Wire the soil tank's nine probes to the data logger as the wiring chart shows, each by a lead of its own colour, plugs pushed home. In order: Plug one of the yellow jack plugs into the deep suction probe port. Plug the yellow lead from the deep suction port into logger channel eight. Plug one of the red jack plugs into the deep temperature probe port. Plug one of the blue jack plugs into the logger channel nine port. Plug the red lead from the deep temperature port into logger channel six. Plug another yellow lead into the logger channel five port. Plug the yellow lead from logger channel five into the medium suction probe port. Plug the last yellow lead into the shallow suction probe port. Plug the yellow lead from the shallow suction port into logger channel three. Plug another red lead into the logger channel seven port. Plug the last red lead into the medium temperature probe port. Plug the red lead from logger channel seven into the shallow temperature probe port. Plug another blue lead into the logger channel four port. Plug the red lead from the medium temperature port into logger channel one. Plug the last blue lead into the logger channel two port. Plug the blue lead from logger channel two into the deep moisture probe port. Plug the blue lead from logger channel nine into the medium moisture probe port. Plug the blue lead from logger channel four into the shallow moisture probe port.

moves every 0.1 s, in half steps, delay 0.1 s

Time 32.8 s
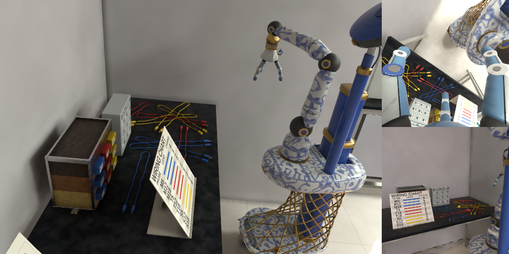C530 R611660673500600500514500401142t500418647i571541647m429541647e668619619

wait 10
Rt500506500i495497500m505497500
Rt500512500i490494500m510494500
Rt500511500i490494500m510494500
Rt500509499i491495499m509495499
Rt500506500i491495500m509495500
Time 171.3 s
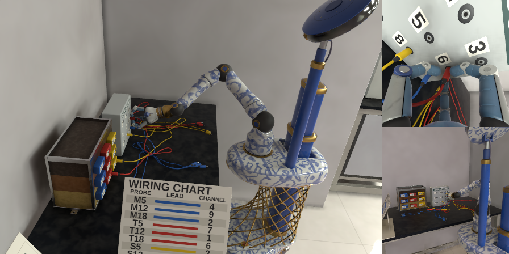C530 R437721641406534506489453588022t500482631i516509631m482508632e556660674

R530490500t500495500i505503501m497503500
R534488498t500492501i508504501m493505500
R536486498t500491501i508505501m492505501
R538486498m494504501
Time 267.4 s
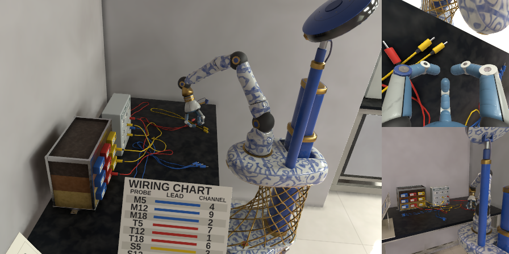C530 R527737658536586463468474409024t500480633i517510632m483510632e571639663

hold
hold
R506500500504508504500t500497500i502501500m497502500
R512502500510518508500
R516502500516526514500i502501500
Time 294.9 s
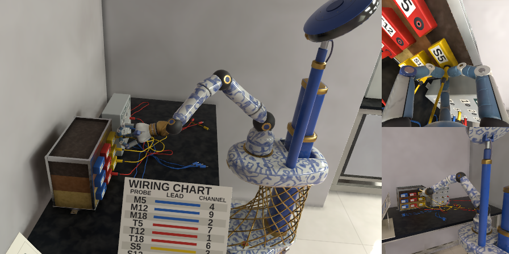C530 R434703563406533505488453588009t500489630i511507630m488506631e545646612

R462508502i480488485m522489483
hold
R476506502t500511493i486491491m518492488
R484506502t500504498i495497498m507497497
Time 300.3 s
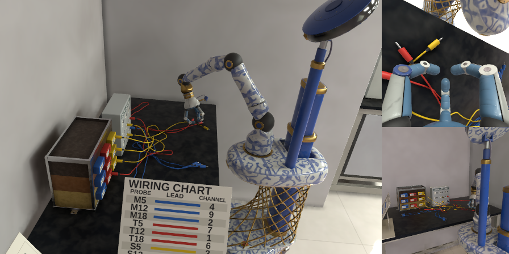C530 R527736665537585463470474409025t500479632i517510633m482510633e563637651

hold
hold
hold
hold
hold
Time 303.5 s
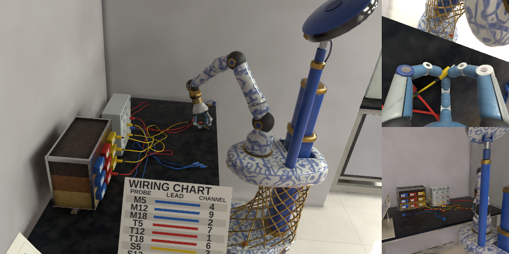C530 R539743665535586463465475410013t500484631i512506630m488507631e567635652

R482490450498540502500i500500501m502499499
R482490448498542502500t500502500i499499500m503499499
R480492448498542500500i499498499m504499498
R482492450500540500500t500503499i498498499m504498498
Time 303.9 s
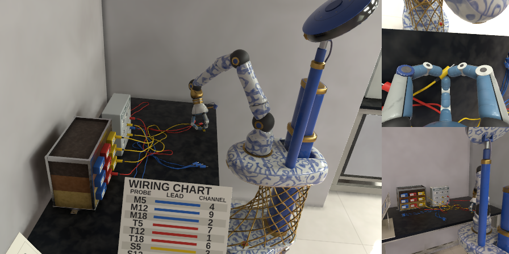C530 R534741654522586454440475424013t500485632i512507631m488508632e570631648

R482492450500540502500t500503499i497498499m504497497
R482490448498542502500i498499499
R480488450498544502500t500503498
R474486456500544502500i499500500
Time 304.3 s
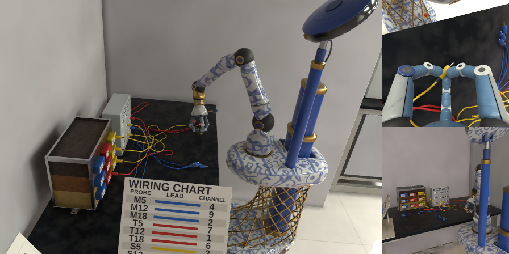C530 R530739643508586449420475446010t500486632i510505630m490509632e575628643

R470482462502546502500
R464476470502550502500
R458470482502554502500
R452466492502556500500
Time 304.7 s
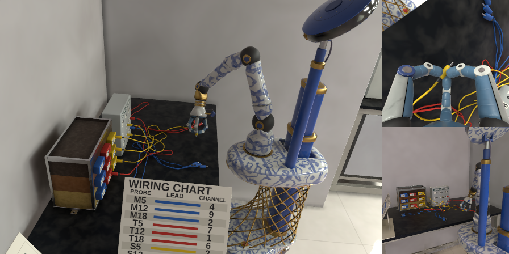C530 R521734635487587452405476481010t500486632i510505630m490509632e582623635

R448462498504556500500
R446460500504556500500i500500501m503495497
R444460500504558500500
R444460500504558498500
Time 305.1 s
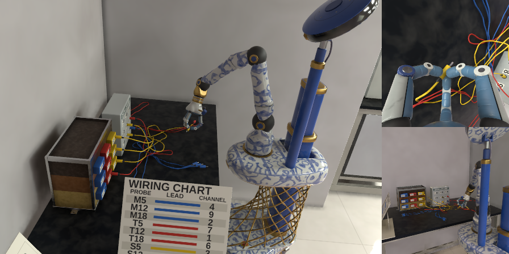C530 R510726635471588463405477521010t500486632i510505630m490509632e588621630

R444460500502558498500
R444460500502558498500
R444460502502560498500
R444460500502558498500
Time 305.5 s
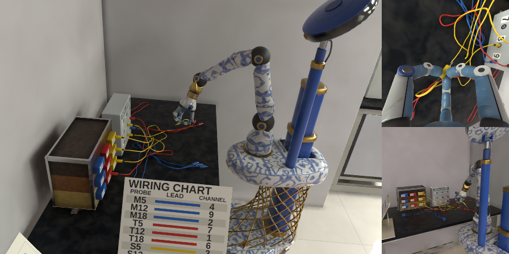C530 R499719636462590478419479554010t500486632i510505631m490509632e589620627

R444460500502558498500
R438458502502560498500
R430454502500558502500
R416450503500544516500
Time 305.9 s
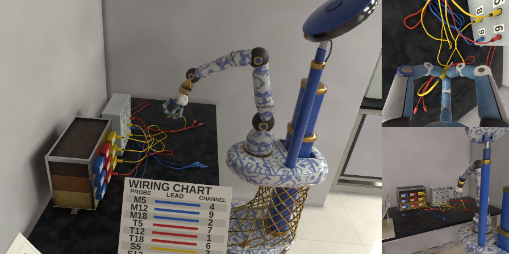C530 R484709636459591498452480585010t500485632i510505631m490509632e584621624

R404446503502528530500
R400452503504506540500
R402468503504488544500
R410494507504486536500
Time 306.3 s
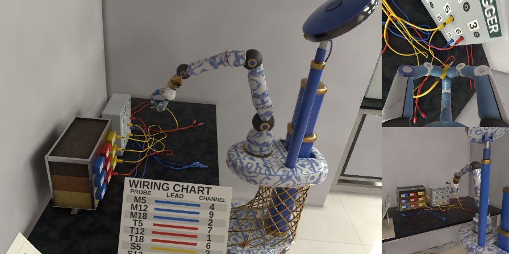C530 R466700637444583507470472591010t500485632i510505631m490509632e579623623

R422518507502490522500
R438528502500494512500
R458528502500498506500
R480518502
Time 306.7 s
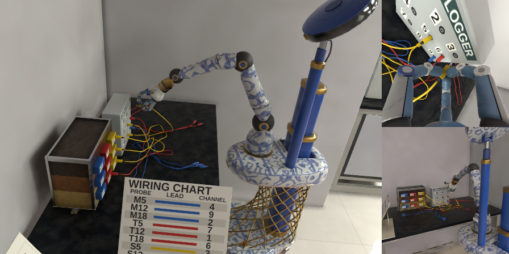C530 R448701638430572504469466589010t500485632i510505631m490508632e569627626

R494508502i501501501m502495497
Rt500503499i502502501
hold
hold
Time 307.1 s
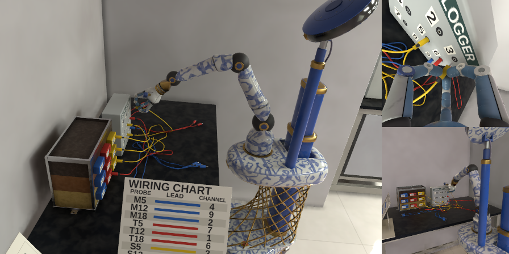C530 R446704639430571504469465589011t500485632i511506631m490508632e566629626

Rt500502499m502496498
Ri499499499
Ri500499500
Ri499499500m502497498
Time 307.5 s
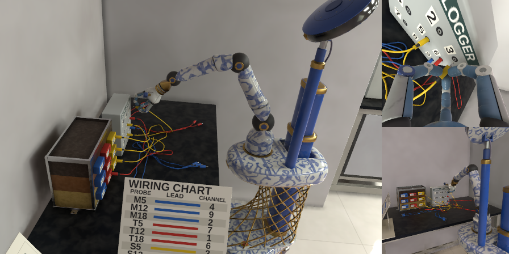C530 R446704639429571504470465589012t500485633i512507631m489508632e566629626

hold
R494502502
R482508504500500498500
R476514504i501501500
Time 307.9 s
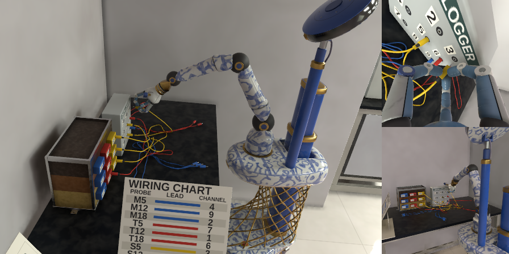C530 R445704639430571504469465589011t500485633i511506631m489508632e564630627

R480514506502502498500
R486510506m503496497
R492508506500500500500i499500500m502497498
R494504504
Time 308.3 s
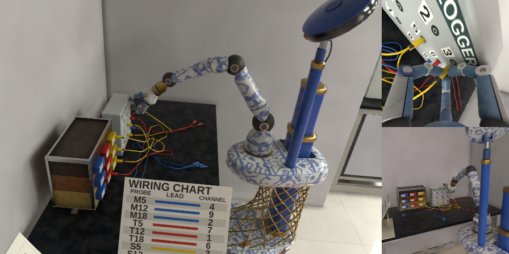C530 R441707640431572505470465589012t500485633i512507631m489508632e561632626

R496498500
R496496498i500500501m503497497
R496496498i500499500
hold
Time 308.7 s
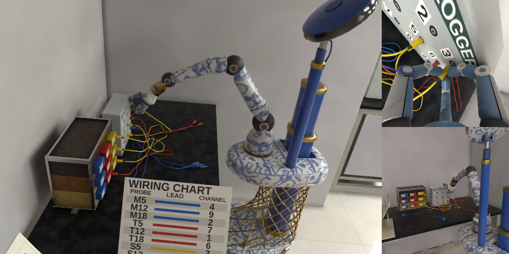C530 R440707640431572504469465589011t500485633i511507632m489508632e560633627

Rm504497497
Rt500503498
Rt500504498i499500500m505496496
hold
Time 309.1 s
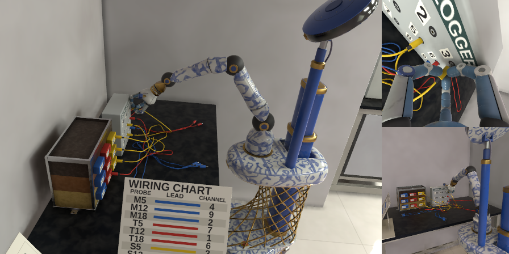C530 R440707640431572504469465589011t500485632i511506631m489508632e560633627

R498498500500500502500t500506496i496498497m508494493
R496498498500500506500t500509494i492496495m512492490
R496498498500500510500t500510493i492496494m512491489
R494496498502500512500i495498497m512491489
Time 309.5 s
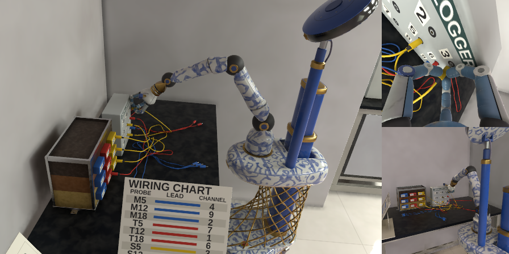C530 R440706640429570504471464589008t500486632i507504629m490509632e561632627

R494496498502500510500i497499500
R494496498500500510500i499500502m512490489
R494496498500498512500
R494498498500498512500
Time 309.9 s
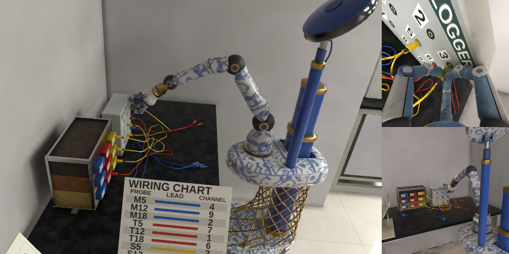C530 R439706640424565505473462588007t500486632i506504628m490509632e561632627

R494496496500500510500m512489488
hold
R496498498i500500502
hold
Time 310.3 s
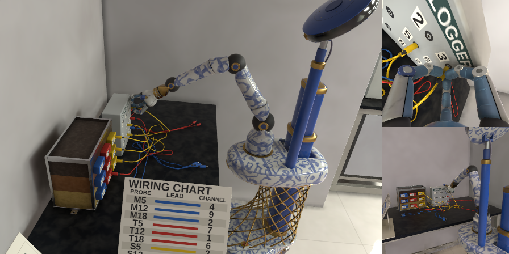C530 R439705640420560505476460588007t500486632i506504628m490509632e562631629

hold
hold
R498500500t500505496i500500501m506494494
R500500500t500500501i499500500m501500500
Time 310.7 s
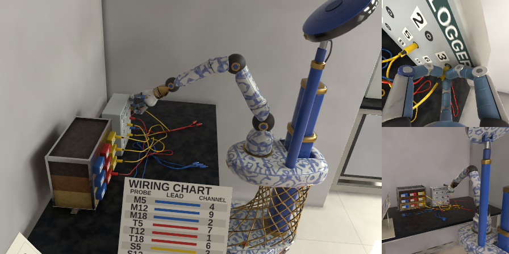C530 R439705640420560505476460588008t500486632i506504629m490509632e562631629

R500502500500498506500t500499500i501500500m499500500
R502504500500498512500t500498500i502501500m499501500
R502504500500500516500t500497500i503501500m498501500
R504504498500500516500t500497500i503502500m497502500
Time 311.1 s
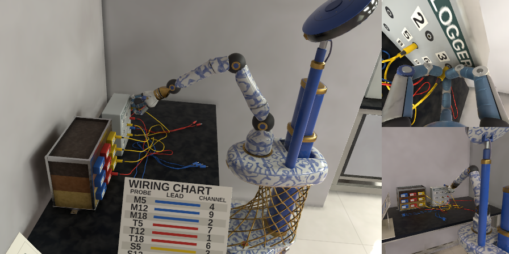C530 R439706640417555505477458588010t500484632i507505629m489510632e563631631

R502506498500500516500t500497500i503502500m498501500
R502506498500500518500t500499500i505503501m498500500
R502506498502498518500i505503502m498499500
R502504498502498516500i504502502
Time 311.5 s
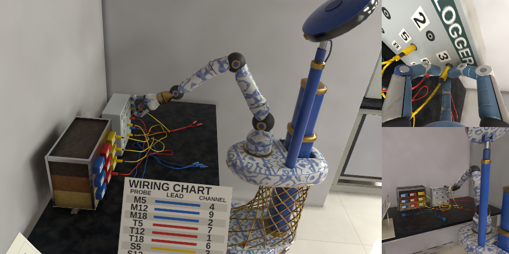C530 R439706640410543506484455588018t500482632i513508630m486510632e563632636

R502504498500500516500i503501502
R502504498500500514500m499499501
R502502498500500510500
hold
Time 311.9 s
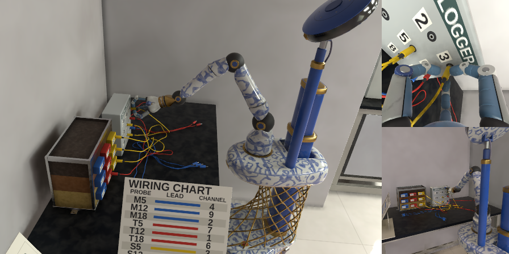C530 R440707640406534506488453587020t500482632i515509632m484509633e562633638

R500500500
Rt500503500i498499501m503498500
Rt500505500i497498501m505497500
Ri496498500
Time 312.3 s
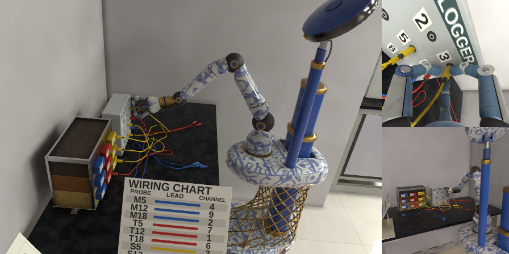C530 R440707640406534506489453587017t500483632i515508632m485508633e562633638

Rt500504500i496497500m505497499
Rt500504500i499500500m501500499
Rt500502500
Rt500505496i491495493m510495493
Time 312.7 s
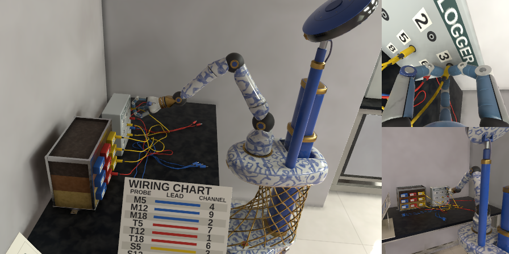C530 R440707640406534506489453587012t500488633i513508633m487507633e562633638

Rt500510491i483490485m518489485
Rt500514488i477487479m523487479
R494502500m522488480
R486504500t500513490m521488481
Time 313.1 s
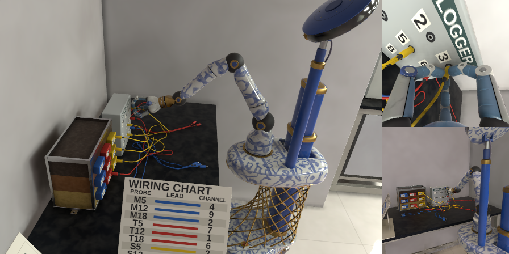C530 R439706640406533506489453587009t500490630i512507632m489506632e562633638

R482504500m521489482
R476506500t500512491i478488481
R472506500
R468506500
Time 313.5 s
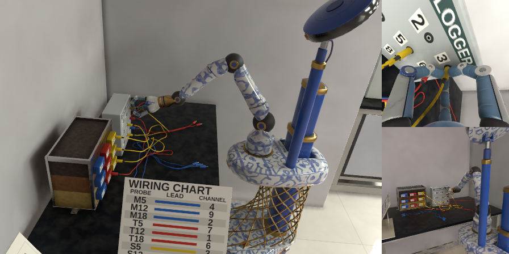C530 R438706640406533506489453587009t500489630i512507631m488505631e560635638

R468504500500498498500
R466504500i479488484
R468504500
R474506500t500511494i486492492m519493488
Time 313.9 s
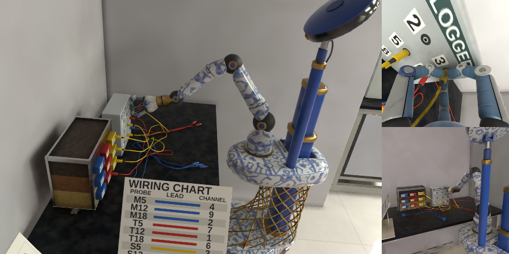C530 R436706640406534506488453587009t500488630i510505627m487503631e559635639

R484506498t500504498i495497498m508497497
R494506498t500499500i500500501m501500500
R502506498i501501501m500501500
R506506498t500498500i502501501m500501500
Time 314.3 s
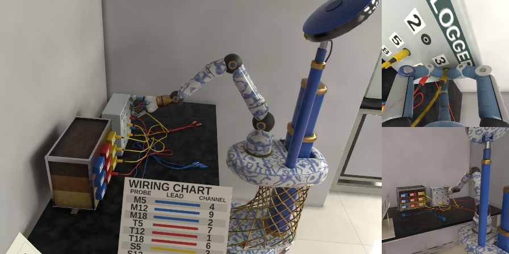C530 R436706640406534506488453587011t500487630i511506628m485504632e560635639

Rt500498500i502501501m499501500
R502502498t500496500i503501500m498501499
Rt500497500m498501499
hold
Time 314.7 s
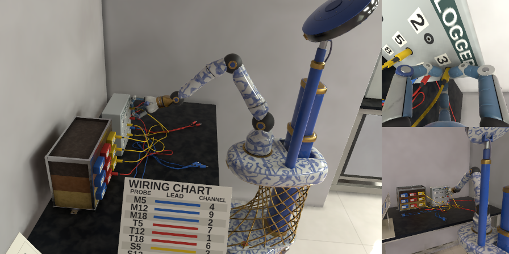C530 R437707640406534505488453587016t500484630i513508628m484506631e560635639

Rt500498501i501501502m498502501
Rt500497502i502501503m499503501
R508496500t500493502i506504503m495506501
R520492500i506503502
R530490500t500495501i505503502
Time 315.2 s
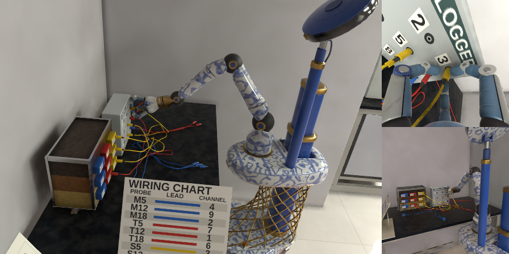C530 R438707640406534506488453587024t500480632i517510631m482509632e561634639

R534488500t500492501i508504501m493504500
R536486498t500491502i508505502m493505502
R538486498t500493501
R538486500m497502501
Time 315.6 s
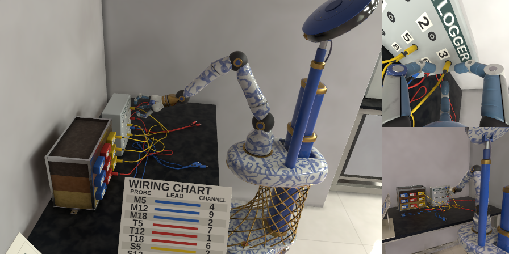C530 R446704639406534506488453587045t500469634i526515633m474515633e568629637

R534488500
R524490498
hold
R502500500
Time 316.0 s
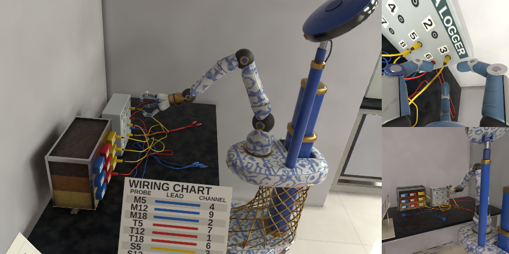C530 R452701639406534506488453587050t500467634i528516634m472516634e573627636

hold
hold
R522504502500512498500t500506499i496497499m505497499
R546508506498524494500t500512499i491494499m509495499
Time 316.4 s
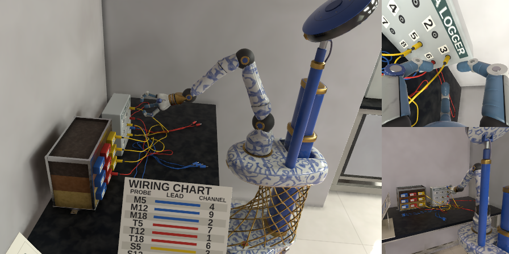C530 R452701639406534506488453587050t500467634i528516634m472516634e573627636

R574512507498538492500t500511499i491495499m509495499
R590518513496548490500i495497499m505497499
R604524513494556486500t500502499i497499499m502499499
R612526517492560486500t500506496i492495495m507496495
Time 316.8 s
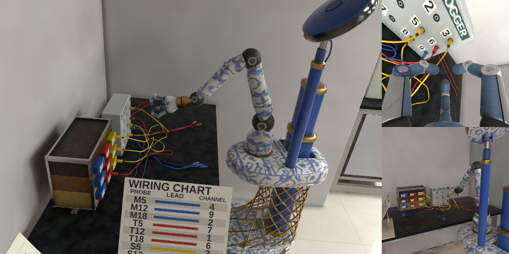C530 R466705641412539527507454589029t500478633i520511633m480511633e580623626

R616528519492562486500t500499499i498499499m502499499
R614530519490562486500t500504498i493496496m508495496
R614530517488562486500t500498503i502502503m498501503
R612530517488562486500t500502500i497498500m502499500
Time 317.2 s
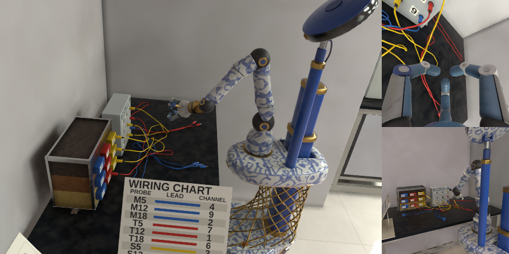C530 R495712646439551561544458580017t500482630i514508630m486508629e589620620

R608530519488562490500t500498502i504502503m496502503
R600532523490564494500t500498501
R582532525498564496500
R560534528506564498500
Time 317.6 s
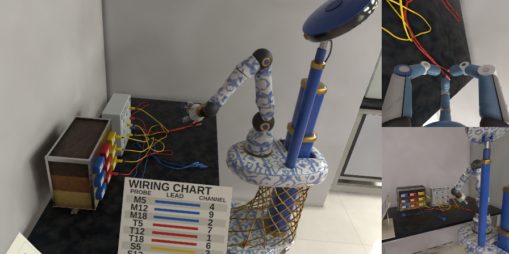C530 R516717650468558575569461560022t500480632i516509632m484509632e589620619

R536536530514562500500
R518536532520560500500
R504534532520558498500e384558509
R496532534514560498500
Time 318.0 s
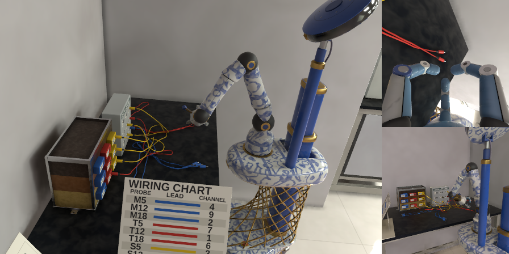C530 R526725657509550586589456516024t500479633i518510633m483510632e564630619

R494530532502558502500
R494526528488556506500
R498520524476550512500
R500516522468548520500
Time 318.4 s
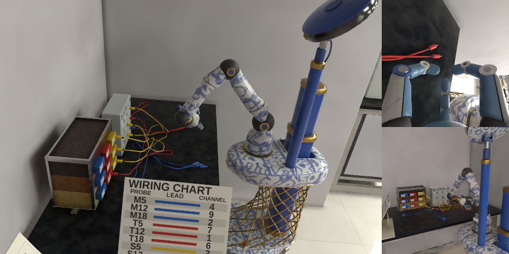C530 R526731662543552574588457478025t500479633i518510633m483510632e554637626

R500512518468544526500
R500512516470542528500
R500512514472540528500
R500512514476536528500
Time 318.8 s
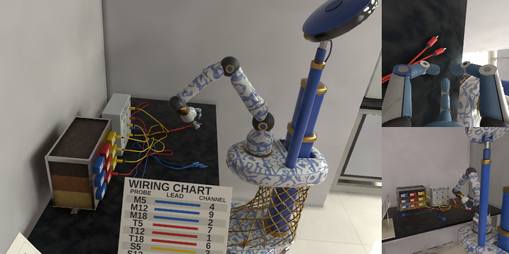C530 R527735664551574544584467458025t500479633i518510633m483510632e558635634

R502508510482528524500
R502506506490518516500
R500504504494510510500
hold
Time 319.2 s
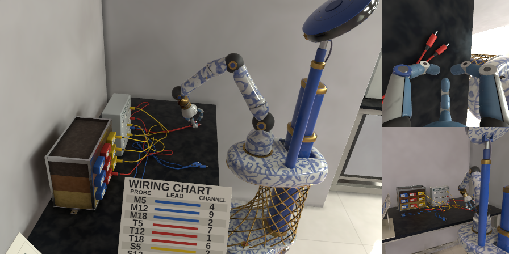C530 R526737666546585526580474446025t500479633i518510633m483510632e562633638

hold
hold
R490498510500490500500t500498500i502501500m497502500
R478496522498476502500
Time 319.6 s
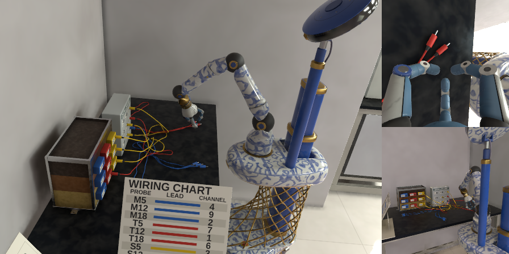C530 R526737666545586525580474445025t500479633i518510633m483510632e562633638

R466494532496464504500t500498500i502501500
R458494540494456506500
R452494550494448508500
R448494554492444508500
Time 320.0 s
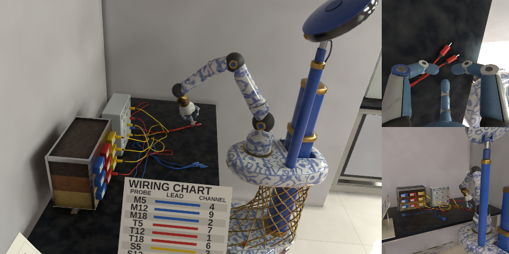C530 R518736674533589533593476471030t500477633i520511633m480512633e563633640

R446492554492442506500
R446492556492442504500
R446492556490442504500
R446492558490442504500
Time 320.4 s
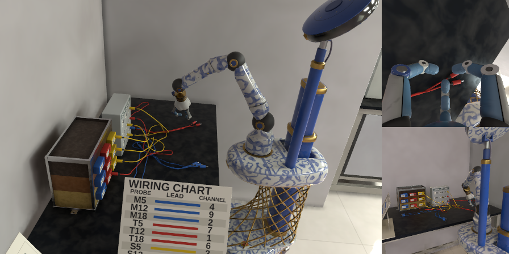C530 R506735686514592536597480513030t500477633i520511633m480512633e564634646

R448494556490442502500
R454494552490442500500
R468496542490442500500
R484494532488442498500
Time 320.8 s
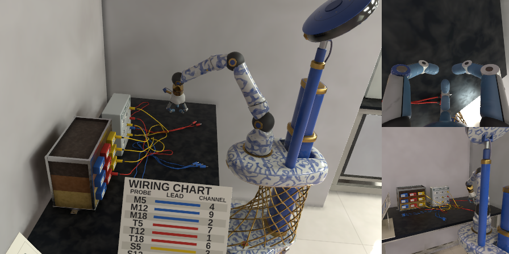C530 R496734696500595531585483549030t500477633i520511633m480512633e565637653

R504496518488442496500
R524496506490442496500
R544496490490444494500
R558496480490444492500e566484526
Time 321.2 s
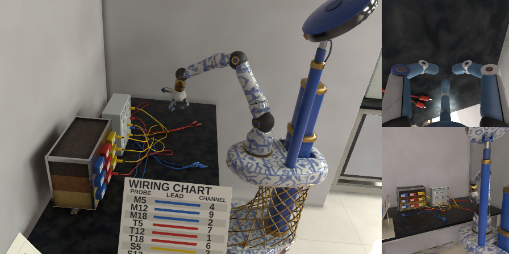C530 R497733700489597520552488585030t500477633i520511633m480512633e574636661

R566496478490444490500e568486524
R568496476490444490500e566490522
R566498474490444488500e562494520
R568498474492444486500e554494514
